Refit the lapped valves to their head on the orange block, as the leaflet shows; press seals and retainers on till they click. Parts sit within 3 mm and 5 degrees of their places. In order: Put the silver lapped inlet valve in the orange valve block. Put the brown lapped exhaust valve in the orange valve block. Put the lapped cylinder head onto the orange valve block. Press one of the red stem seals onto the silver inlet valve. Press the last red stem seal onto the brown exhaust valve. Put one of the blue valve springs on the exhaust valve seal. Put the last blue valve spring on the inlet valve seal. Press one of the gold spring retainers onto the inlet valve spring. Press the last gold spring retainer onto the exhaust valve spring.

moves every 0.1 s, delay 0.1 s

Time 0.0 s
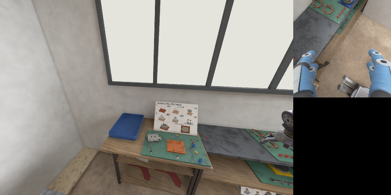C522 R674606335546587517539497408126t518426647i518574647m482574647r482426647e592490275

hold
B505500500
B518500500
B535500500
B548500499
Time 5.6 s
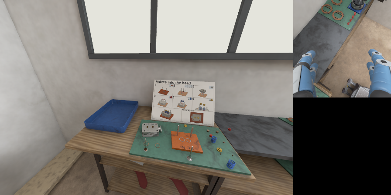C524 R667536311546587517539497408126t518426647i518574647m482574647r482426647e562475245

Re500514500
R500501500e500513500
R500501500e500512500
Re500510500
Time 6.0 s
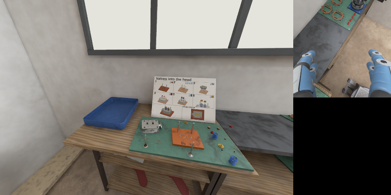C524 R668528313546587517540497408126t518426647i518574647m482574647r482426647e563473246

Re500509500
hold
Re501506500
R500501500
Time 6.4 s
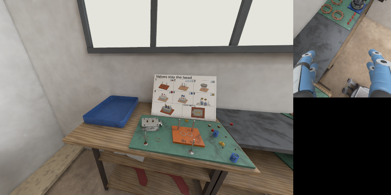C524 R669529314545587518541497409126t518426647i518574647m482574647r482426647e565477246

hold
hold
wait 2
R500503500e500504500
R500510500e500511500
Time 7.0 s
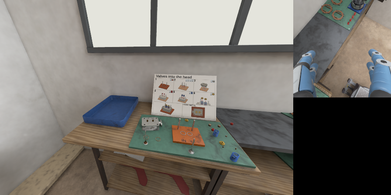C523 R669528315546587517540497408126t518426647i518574647m482574647r482426647e564477248

R500517500e501519499
R500524500e501523499
R500529499e501524498
R500529499e501523498
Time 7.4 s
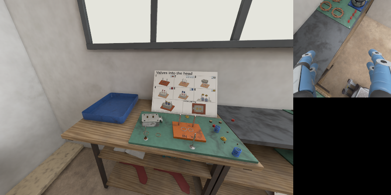C523 R670529309546587516537497407126t518426647i518574647m482574647r482426647e563478245

R500524499e501523498
R500522500e501523498
R500521500e501523498
R500522500e501523498
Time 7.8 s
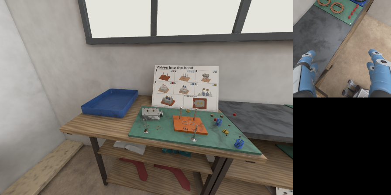C523 R670530315546587517540497408126t518426647i518574647m482574647r482426647e566476248

R500521499e501523497
R500522499e502523497
R500521500e502523497
R500521501e503523498
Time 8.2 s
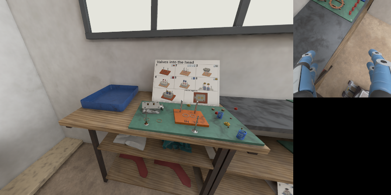C523 R675529314546587517539497408126t518426647i518574647m482574647r482426647e570476247

R500517501e503523498
R500511501e503517499
R500504501
hold
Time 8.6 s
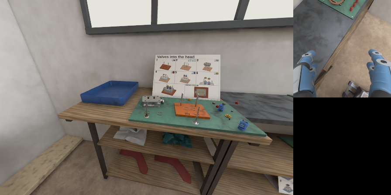C524 R671529319545587517540497408126t518426647i518574647m482574647r482426647e569479249

hold
hold
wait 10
R492496501500499500500t500503500i500497500m500497500r500503500
R482493502500497500500t500507500i500493500m500493500r500507500
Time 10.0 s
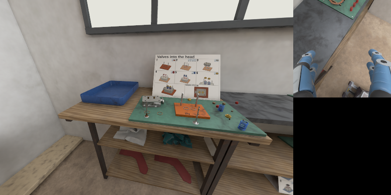C524 R671529319545587517540497408126t518426647i518574647m482574647r482426647e568479249

R469492503501494499500t500509500i500491500m500491500r500509500
R460496504501493499500t500510500i500490500m500490500r500510500
R452497505501491499500t500509500i500490500m500490500r500510500
R448500506500490500500t500507500i500490500m500490500r500510500
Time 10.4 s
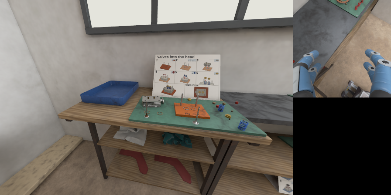C524 R660526320545587521546498411111t518436647i518563647m482563647r482437647e561478244

R446501506501490500500t500505500i500489500m500489500r500511500
R446501506501490500500t500505500i500489500m500489500r500511500
R446502506501490500500t500506499i500489498m500489498r500511498
R446503506501490500500t500507500i500489494m500489494r500511494
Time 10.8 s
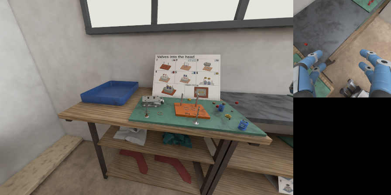C524 R638526323543586528558498418089t518445647i518550647m482550647r482450647e550477234

R446504506501490500500t500508500i500489490m500489490r500511490
R447503506501490500500t500509497i500490487m500490487r500510487
R447504506501490500500t500509493i500491489m500491489r500509489
R446504506501490500500t500509490i500491494m500491494r500509494
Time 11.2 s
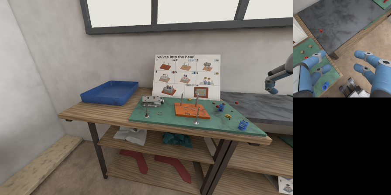C524 R617528325540585535568498427064t518455646i518535637m482535637r482465637e543478222

R446505506501490500500t500509488i500490498m500490498r500510498
R447506506501490501500t500509491i500490500m500490500r500510500
R447506506501490501500t500508495i500495500m500495500r500505500
R447506506502490501500t500508498i500495500m500495500r500505500
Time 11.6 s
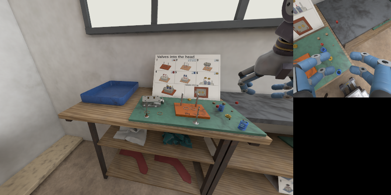C524 R595529328535584541578498437039t518468633i518523631m482523631r482477631e543479212

R447507506502490500500t500508500i500496500m500496500r500504500
R447507506501490500500t500506500
R448509507501490500500t500504500
R450509506501490501500t500504500
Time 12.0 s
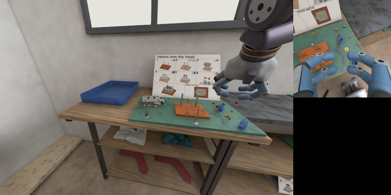C524 R573532330530583547585499448025t518478631i518518631m482518631r482482631e549481206

R457510505501492501500t500501499i500498499m500498499r500502499
R465510504501493501500t500503498i500494497m500494497r500506497
R475510504t500500499i500500499m500500499r500500499
R484509502500497501500t500502501i500502501m500502501r500498501
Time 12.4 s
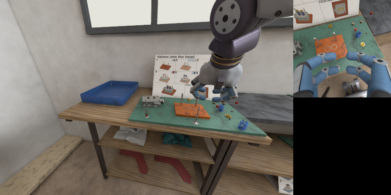C524 R555536332524582551591499458019t518481630i518516630m482516630r482484630e555481207

R493506501t500501501
R498502500
hold
hold
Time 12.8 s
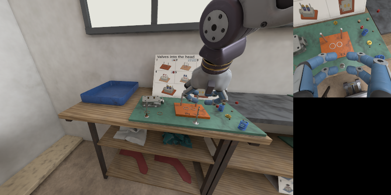C524 R551538333522582552592500460019t518482631i518517631m482517631r482483631e556480208

R499505500
R498511500
R499515500
R500515500
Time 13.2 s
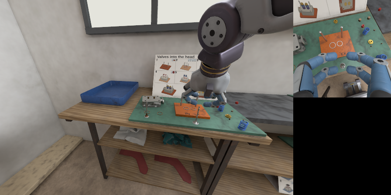C524 R550542333522583552592500460019t518482631i518517631m482517631r482483631e556480208

R500512500
R500508500
R500504500
hold
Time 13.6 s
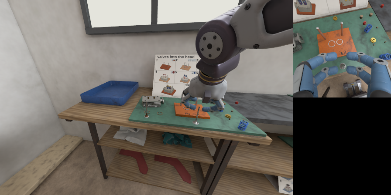C524 R550545333522583552592500460019t518482631i518517631m482517631r482483631e556480209

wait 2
Rt500505500i500496500m500496500r500504500
Rt500506500i500495500m500495500r500505500
Rt500505500i500495500m500495500r500505500
Rt500503500i500495500m500495500r500505500
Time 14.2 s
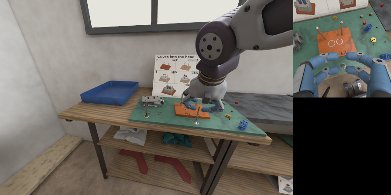C524 R550546333522583552592500460012t518486631i518515631m482515631r482485631e556480209

Rt500503500i500495500m500495500r500505500
Rt500503500i500495500m500495500r500505500
Rt500504500i500495500m500495500r500505500
Rt500504500i500495500m500495500r500505500
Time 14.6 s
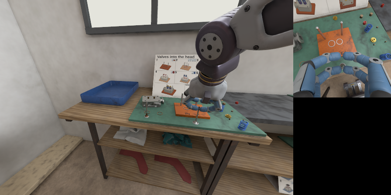C524 R550546333522583552592500460002t518491631i518509631m482509631r482491631e556480209

Rt500504500m500499500r500501500
Rt500501499i500497498m500496497r500504497
Rt500500498i500497497
hold
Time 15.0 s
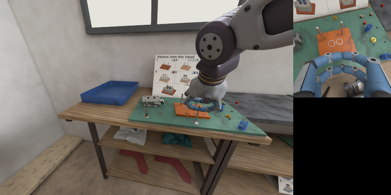C524 R550546333522583552592500460000t518493631i518506632m482508632r482492632e556480209

hold
R500492501
R500485504
R499482513
R499486523
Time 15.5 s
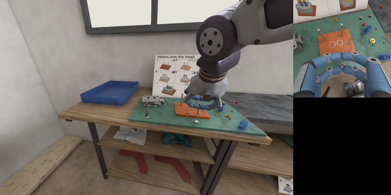C524 R550542334522583552592500460000t518492630i518505630m482508631r482492631e556480210

R499491533
R499496538
R498501537500499500500
R499504532
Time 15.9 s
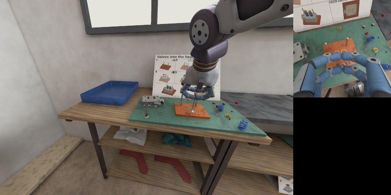C524 R550539345522583552592500460000t518492630i518505630m482508631r482492631e553478220

R499506523
R499506514
R499504506
hold
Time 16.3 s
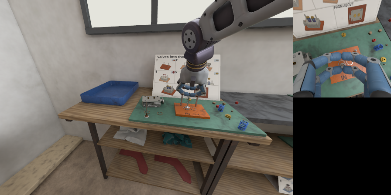C524 R549541355522583552592500461000t518492630i518505630m482508631r482492631e551477231

hold
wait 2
R501501502
R501502504
hold
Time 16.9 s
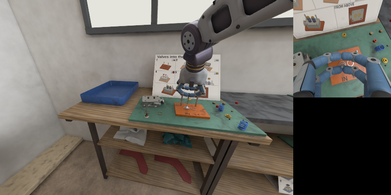C524 R549541356522583552592500461000t518492630i518505630m482508631r482492631e551477231

hold
hold
hold
R501500500
R502500500501500501500
